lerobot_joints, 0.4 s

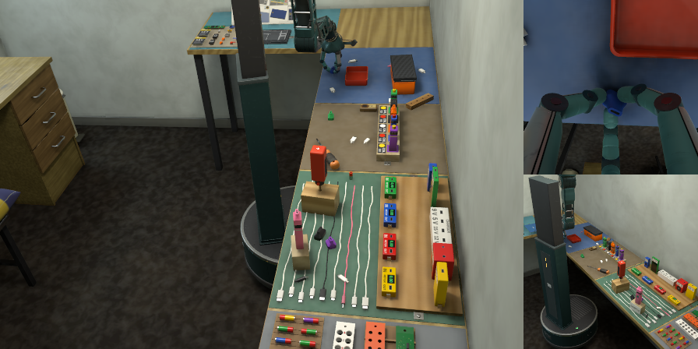R joints -69 2 84 -18 -49 -151, 239 338 19, 1 0 -100, -67 -74 -1, 17, tips 0 -15 151, 16 9 151, -15 9 152. Torso joints 811. Base. Camera -112 -1834 1148, -1 79 -61, 99 -7 -10
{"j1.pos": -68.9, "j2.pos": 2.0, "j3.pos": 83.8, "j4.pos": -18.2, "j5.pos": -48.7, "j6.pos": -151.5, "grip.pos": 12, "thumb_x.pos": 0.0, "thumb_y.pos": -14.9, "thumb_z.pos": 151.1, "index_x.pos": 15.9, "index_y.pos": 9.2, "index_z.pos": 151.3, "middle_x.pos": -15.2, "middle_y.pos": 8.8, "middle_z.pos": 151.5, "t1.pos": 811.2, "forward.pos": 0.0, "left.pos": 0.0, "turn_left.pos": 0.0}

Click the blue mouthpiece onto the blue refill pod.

{"j1.pos": -66.4, "j2.pos": -3.1, "j3.pos": 97.9, "j4.pos": -20.3, "j5.pos": -60.3, "j6.pos": -147.0, "grip.pos": 2, "thumb_x.pos": 0.0, "thumb_y.pos": -10.0, "thumb_z.pos": 149.1, "index_x.pos": 6.2, "index_y.pos": 3.9, "index_z.pos": 146.4, "middle_x.pos": -5.5, "middle_y.pos": 3.5, "middle_z.pos": 146.6, "t1.pos": 811.2, "forward.pos": -0.2, "left.pos": 0.0, "turn_left.pos": 0.0}
